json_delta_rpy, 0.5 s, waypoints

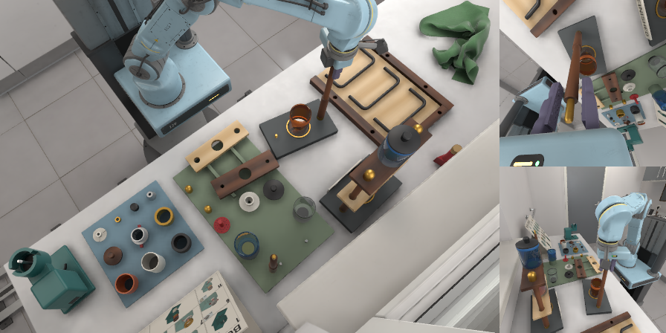R 532 320 277, 0 0 -100, 94 -34 0, 28. Base. Camera 852 -145 1055, -31 18 -93, 61 79 -5

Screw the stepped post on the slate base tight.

{"arm": {"position": {"x": -2.4, "y": 12.4, "z": -0.8}, "rotation": {"roll": -0.3, "pitch": 0.2, "yaw": 58.6}, "grip": 0.40}}
